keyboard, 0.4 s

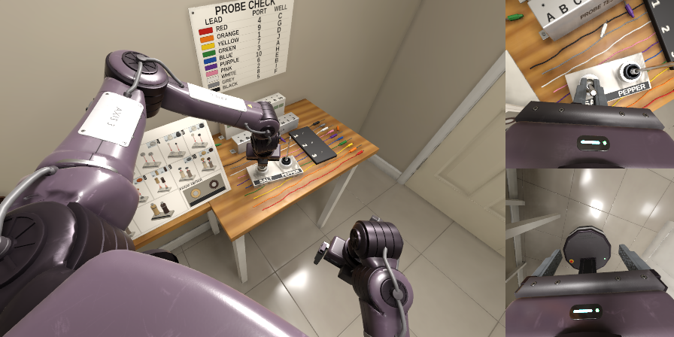R 221 589 154, 0 100 0, 84 0 -55, 110. L 35 594 550, 1 89 45, 100 1 -4, 11. Base. Head 33 49. Camera 679, 0 76 65, 100 0 0

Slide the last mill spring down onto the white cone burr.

L> f15 z13
